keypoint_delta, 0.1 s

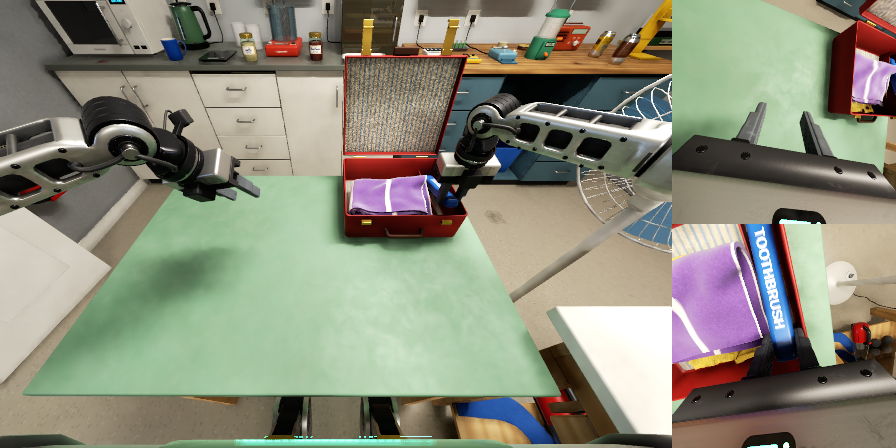R 281 377 417, 4 99 9, 100 -4 -4, 29. L -193 304 354, 31 84 45, 95 -27 -14, 48. Base. Head 0 49. Camera 465, 0 75 66, 100 0 0

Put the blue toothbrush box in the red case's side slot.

R499505497510500505494500505 L500500500 B500500500
